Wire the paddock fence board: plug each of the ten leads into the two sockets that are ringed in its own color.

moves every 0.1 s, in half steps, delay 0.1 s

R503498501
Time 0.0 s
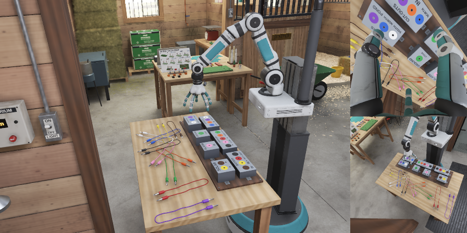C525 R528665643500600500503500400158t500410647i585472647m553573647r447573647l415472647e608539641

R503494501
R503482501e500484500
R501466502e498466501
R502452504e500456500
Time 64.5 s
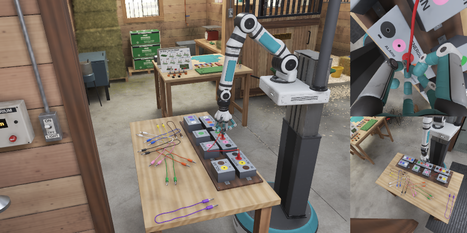C525 R564699611500600500471500596002t500489648i526492608m505506646r494504645l474491608e590539617

R502526504t500509497m493493495r507498497
R500522504t500508495m491490492r509496496
R500524504t500506493m490486490r511493494
R500514504t500504493m490486489r513492492
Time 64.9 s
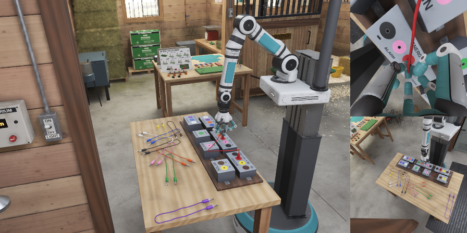C525 R564701611500600499471500596001t500490648i526492608m504507646r495506646l474491608e589540617

R500502504
R501494502t500502500m497497498r503500498
R500490500t500505501r502500499
Rt500508500r503501499
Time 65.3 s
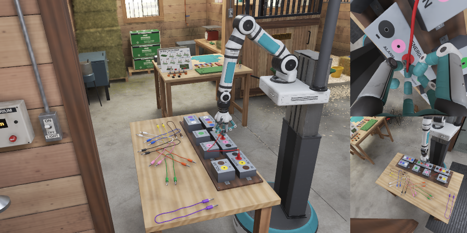C525 R564701612500600500471500596002t500487647i526492608m505505645r495504645l474491608e590539617

Rt500511498m497498498r503499499
Rt500512495
R502498504t500512493
Rt500497497m505507501r495507501
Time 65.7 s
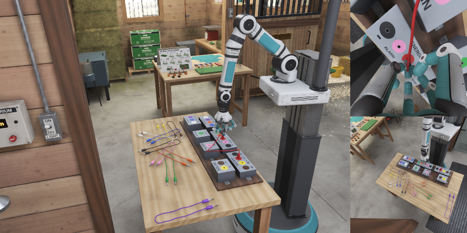C525 R564700611500600500471500596001t500490649i526492608m505506646r495506646l474491608e590539617

Rt500489499m505507501
Rt500489499m505507501r495507501
Rt500488498m505507500r495507500
Rt500484500m505507500r495507500
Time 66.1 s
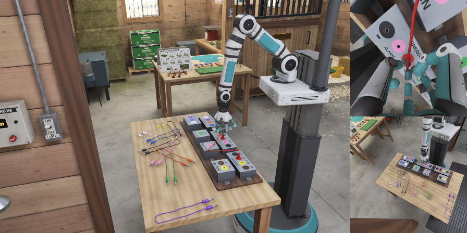C525 R564700611500600500471500596018t500480647i526492608m509513647r490512647l474491608e590539617

Rt500489500m505507500r495507500
Rt500494501m506508500r495508500
Rm505507500r495508500
Rt500501500
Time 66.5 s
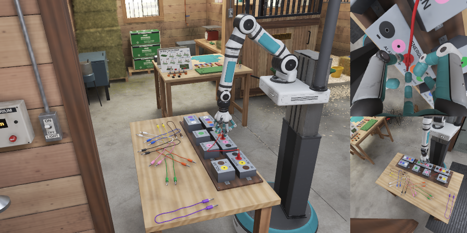C525 R564700611500600500471500596037t500468647i526492608m514520646r486519646l474491608e590539617

hold
hold
R503458501
R503418501
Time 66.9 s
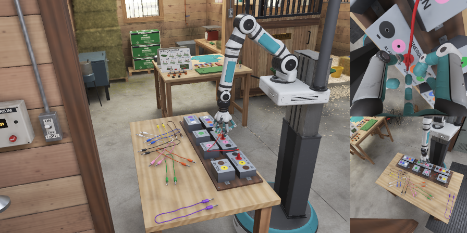C525 R564700611500600500471500596045t500469647i526492608m518524646r482524646l474491608e590539617

R503402503
R503412503
R501446502
hold
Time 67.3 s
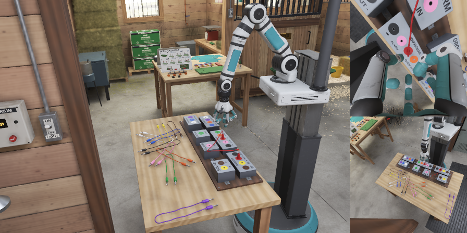C525 R564681611499600500471500596045t500469647i526492608m518525646r482525646l474491608e605525620

R499498503
hold
Ri500500501r500501501l500500501
Rt500492502i506498513m505507503r495507503l494498513
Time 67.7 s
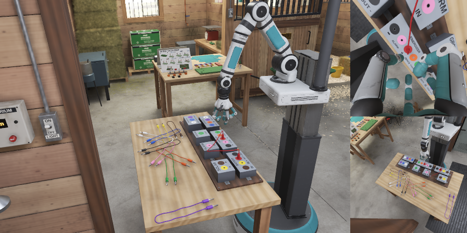C525 R564679611500600500471500596045t500469647i526492608m518525646r482525646l474491608e607524620

Rt500473506i531490533m516523506r484522506l469490533
Rt500457503i562480533m527537503r473537503l435479531
Rt500452497i571477515m528538498r471540497l424476511
Ri558481492m522529494r478530494l440481491
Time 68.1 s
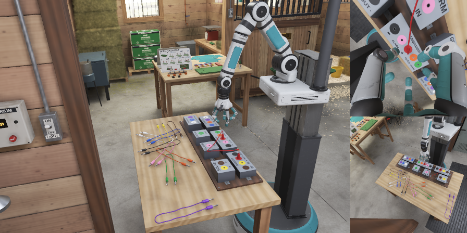C525 R564679611500600500471500596109t500437652i566479645m536550652r463550652l433478644e607524620

Rt500480495l469490485
Ri515495488
Rm502503499l497499497
Rt500499500l496499496
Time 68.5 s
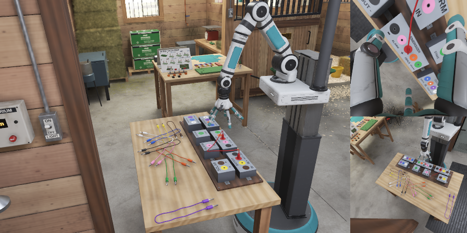C525 R564679611500600500471500596158t500410647i608465633m552571647r447572647l390464632e607524620

R503496501t500501500l496499496
R503488501
R503478501l496499496
R501482502l496499496
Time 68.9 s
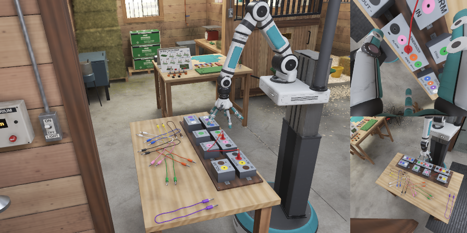C525 R564678611500600500471500596158t500410647i613463629m553573646r447573646l391465632e609523620

hold
hold
hold
R503498503 B505499500
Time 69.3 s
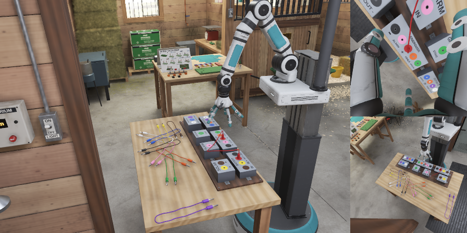C525 R564676611500600500471500596158t500410646i613463629m553573646r447573646l390465632e609523621

B513498500
B523496500
B531495500
B538494500
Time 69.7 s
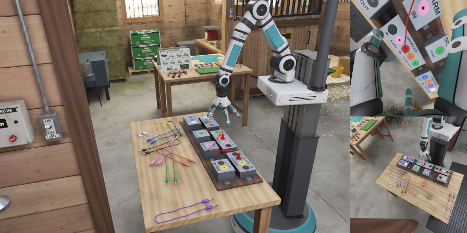C525 R560676612500600500471500596158t500410646i613463629m553573646r447573646l390465632e604522621

B543493500
B546492499
B547492499
B546492500
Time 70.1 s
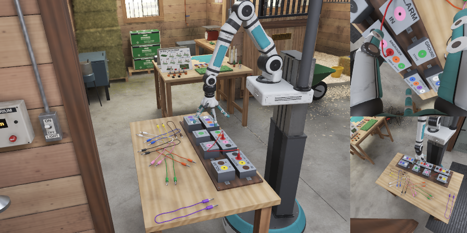C525 R540676615500600500471500596158t500410646i613463629m553573646r447573646l390465632e586522624

B544493500
B540494500
B535495500
B527495500
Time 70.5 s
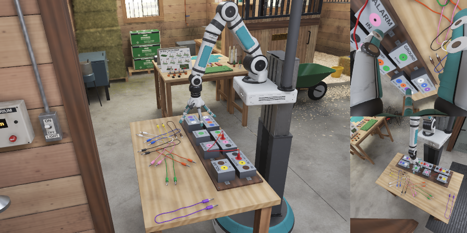C525 R521676617500600500471500596158t500410646i613463629m553573646r447573646l390465632e566522627

B518496500
B509498500
hold
hold
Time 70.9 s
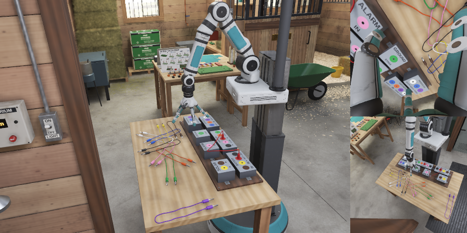C525 R512676619500600500471500596158t500410646i613463629m553573646r447573646l390465632e558522628

hold
hold
R494496502t500501500r500499500l497499497
R471476498500498500500t500504500m497497500r503497500
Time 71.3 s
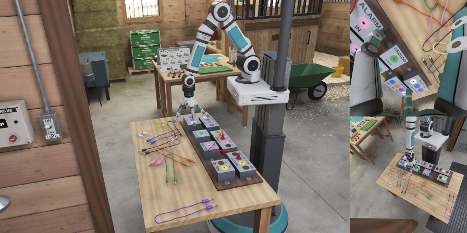C525 R512676619500600500471500596158t500410646i613463629m553573646r447573646l390465632e558522628

R440458493500496500500t500508500m495494500r505494500
R419466489500494500500t500510500m494492500r506492500
R408486488500494500500t500511500m494491500r506491500
R403502488500496500500t500508500m494491500r506491500
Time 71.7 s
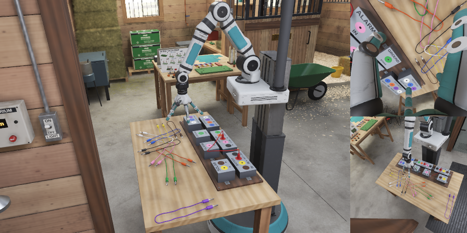C525 R501670617500600500469500595149t500418647i613463629m548567647r452567647l390465632e557523628

R403508488500496500500t500506500m494491500r506491500
R405514487498494501500t500505500m493491500r507491500
R408520488499494503500t500505500m493491500r507491500
R409526487501494502500t500506500m493491500r507491500
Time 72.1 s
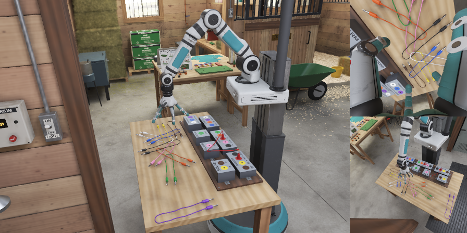C525 R476672613501600500465501594122t500428647i613463629m540555647r460555647l390465632e541536626

R409530487501494502500t500507500m493491500r507490500
R412538488499496503500t500508500m493490500r507490500
R415544489499496503500t500509500m493490500r507490500
R420550491499494503500t500509500m493490500r507490500
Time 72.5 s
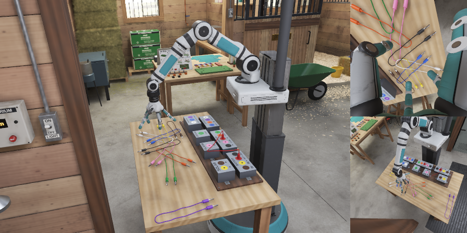C525 R456680610501600500461500592099t500437647i613463629m532544647r468544647l390465632e529552623

R426558491498494501500t500508500m493490500r507490500
R436570493500496500500t500509500m493490500r507490500
R447576494501496502500t500509500m493490500r507490500
R468572496499496503500t500511500m493490500r507490500
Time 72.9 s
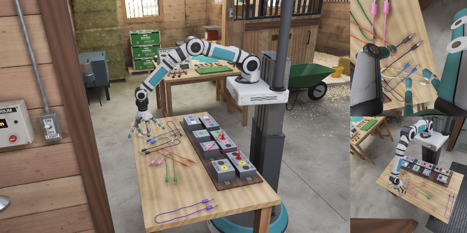C525 R440695608501600500458500591073t500447647i613463629m524533647r476533647l390465632e520574622

R484560498499496503500t500511500m493490500r507490500
R496534502t500511500m496495500r503495500
R501510502t500511500m496495500r503495500
Rt500511500
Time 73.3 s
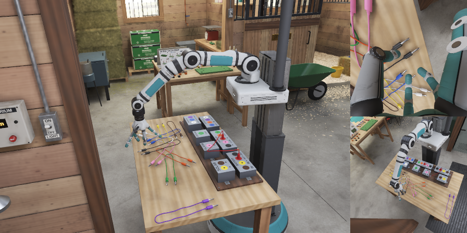C525 R436706607501600500456500590050t500459647i613463629m517524647r483523647l390465632e518583622

Rt500512500
Rt500508497i498501502m495493497r506493497l498499498
Rt500501500i500500501m500500499r501500500l497499497
Rt500501500r500501500
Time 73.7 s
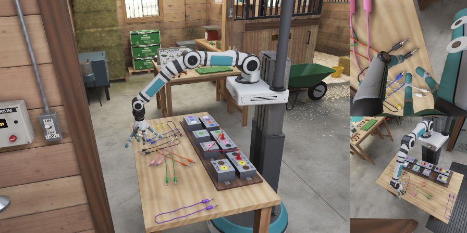C525 R436706607500600500456500590033t500473646i612464629m514519646r486519646l390465632e518582622

Rm502503501
hold
Rt500501500i501500499l496499496
hold
Ri502499498
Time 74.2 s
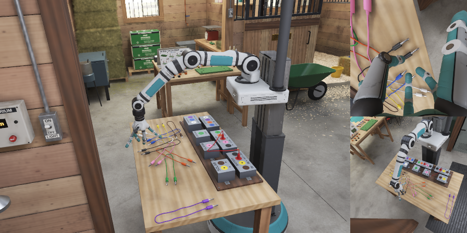C525 R436706607500600500456500590036t500474646i611464631m515521646r485521647l390465632e518582622

Rl496498496
hold
Ri501500499
Rl499500499
hold
Ri502500498
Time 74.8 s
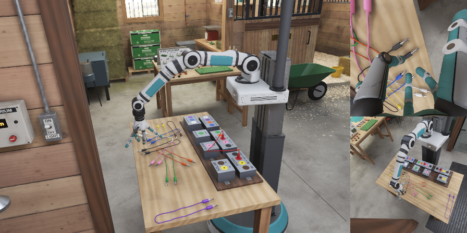C525 R436706607500600500456500590036t500474646i611464631m515521646r485521647l387463629e518582622

Ri502499498
hold
Rl498499498
hold
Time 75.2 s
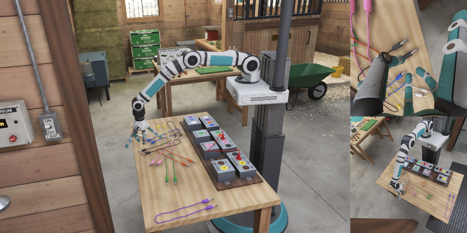C525 R436706607500600500456500590036t500474646i612463630m515521646r485521647l389464631e518582622

hold
R503530501l500500499
R503560501
R504564500
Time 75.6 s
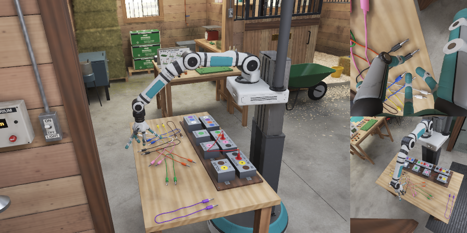C525 R437710607501600500456500590036t500474646i613463629m515521646r485521647l388464630e517585622

R503546501l497499497
R503530501l496499496
R503518503l496499496
R501506502l496499496
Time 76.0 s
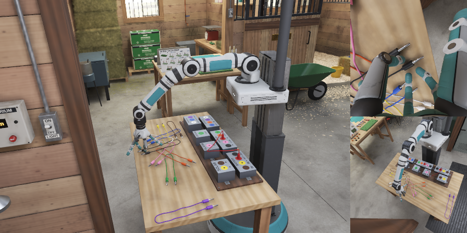C525 R437720607500600500456500590036t500474646i613463629m515521646r485521647l390464632e516595621

hold
Rl496499496
hold
Rl496499496
hold
Rt500503500m498497500r502497500l498499498
Rt500505500m497496500r503496500l498499498
Rr503496500
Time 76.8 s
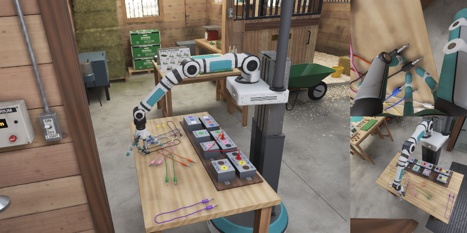C525 R437721607500600500456500590035t500474646i613463629m515521647r485521647l389464631e516596621

Rt500505500m497496500r503495500
Rt500505500m497496500r503495500
Rt500505500m497496500r503495500
Rt500505500m497496500r504495500
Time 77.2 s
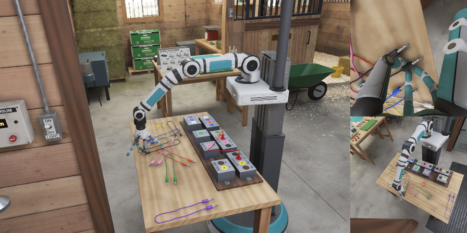C525 R437721607500600500456500590022t500481647i613463629m511516647r489515647l389464631e516596621

Rt500505500m497496500r504495500
Rt500505500m497496500r504495500
Rt500499500m497495500r501499499
Rt500507497m496495497r505493496
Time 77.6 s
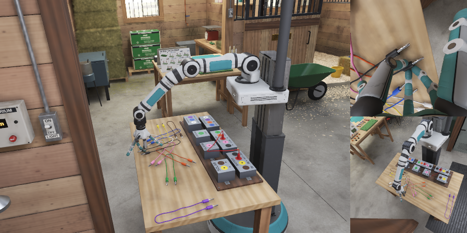C525 R437721607500600500456500590014t500485647i613463629m509512647r492512648l389464631e516596621

Rt500520487i497501503m490486489r512484488l501500501
Rt500532476i494502505m485479480r517476480l504501503
Rt500534472i492503507m483476477r518474476l507502506
Rm484477479r517474477l507502505
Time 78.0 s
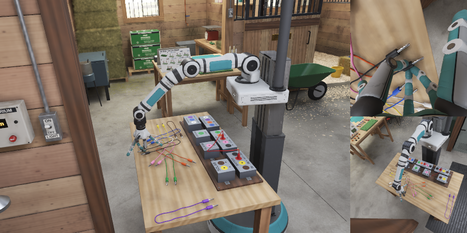C525 R437721607500600500456500590009t500487646i611464631m507510646r494510647l390464632e516596621

Rt500532474i494502505m485477479r516474477l506502505
Ri494502505l506502505
Rt500531475i494502504l506502504
Rl504501502
